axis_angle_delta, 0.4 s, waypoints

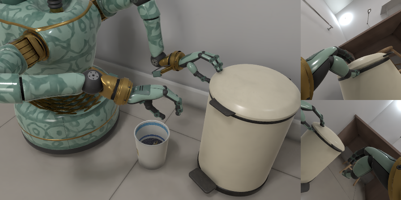R 506 -131 378, 49 24 -84, 76 34 55, 30, tips 12 18 104, 17 60 105, 3 60 105. L 541 95 364, 89 -23 -39, -44 -20 -88, 33, tips 14 -19 104, 18 -64 105, 3 -65 105. Camera 710 -597 839, -37 67 -64, 88 48 0

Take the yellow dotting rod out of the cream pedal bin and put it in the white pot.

right position: 0.0 0.0 0.0; rotation: -0.11 0.99 -0.07 0.1; gripper: 3.0; thumb: 0.0 0.0 0.0; index: 0.0 -0.1 0.0; middle: 0.0 0.0 0.0
left position: -3.6 -0.1 1.3; rotation: -0.86 0.51 -0.04 0.8; gripper: 3.8; thumb: -0.1 0.5 0.1; index: 0.0 0.0 0.0; middle: 0.0 0.1 0.0
